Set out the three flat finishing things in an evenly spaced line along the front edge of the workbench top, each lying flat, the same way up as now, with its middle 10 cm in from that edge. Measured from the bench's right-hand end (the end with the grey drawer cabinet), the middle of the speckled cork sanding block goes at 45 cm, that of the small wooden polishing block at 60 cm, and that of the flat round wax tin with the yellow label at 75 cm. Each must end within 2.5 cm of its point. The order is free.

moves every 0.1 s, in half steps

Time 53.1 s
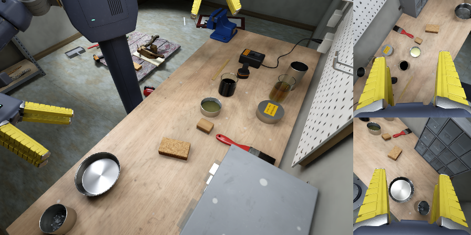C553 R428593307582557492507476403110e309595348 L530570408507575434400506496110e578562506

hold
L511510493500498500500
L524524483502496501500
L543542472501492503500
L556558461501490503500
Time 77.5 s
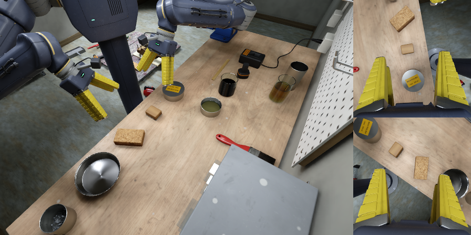C553 R438617356552586496492500400110e330598339 L474617387467586460423500564110e565590454

hold
hold
hold
hold
hold
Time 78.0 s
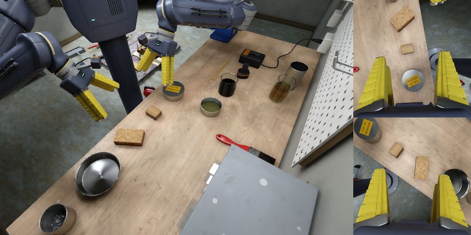C553 R438617356552586496492500400110e330598339 L474617387467586460423500564110e565590454

hold
hold
hold
hold
hold
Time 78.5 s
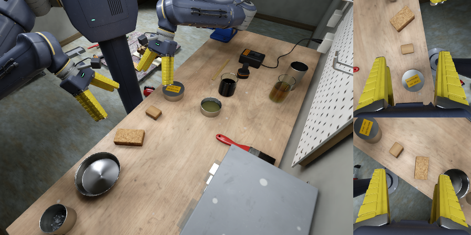C553 R438617356552586496492500400110e330598339 L474617387467586460423500564110e565590454

done
